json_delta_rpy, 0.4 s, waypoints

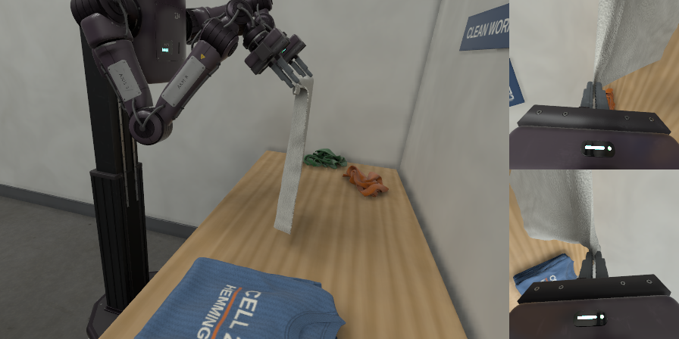R 557 -127 1307, 74 -1 -67, 67 -1 74, 5. L 562 118 1309, 75 -1 -67, -67 1 -75, 4. Base. Camera 692 -932 1372, -24 90 -36, 96 28 7

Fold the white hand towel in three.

{"right": {"position": {"x": -0.7, "y": -0.3, "z": 0.5}, "rotation": {"roll": 0.0, "pitch": -0.2, "yaw": 0.0}, "grip": 0.03}, "left": {"position": {"x": -0.6, "y": 0.0, "z": 0.5}, "rotation": {"roll": 0.0, "pitch": -0.3, "yaw": 0.0}, "grip": 0.00}, "base": {"forward": 52.8, "left": 1.3, "turn_left": -0.1}}
